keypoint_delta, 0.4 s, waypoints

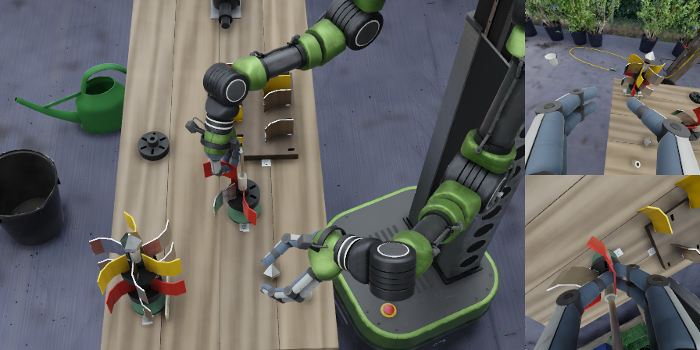R -89 1385 984, 11 99 9, 44 -13 89, 0, tips 0 -5 145, 12 8 146, -12 8 146. L 8 1170 596, -83 56 -6, -7 0 100, 40, tips 0 29 145, 12 -28 147, -12 -28 147. Base. Camera 1543, 0 82 57, 100 1 0

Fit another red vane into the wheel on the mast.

R496501494499500497499501497t500524485i500479489m500477488 L500500500501500496500500505t500499500i500500500m500501500 B500500500
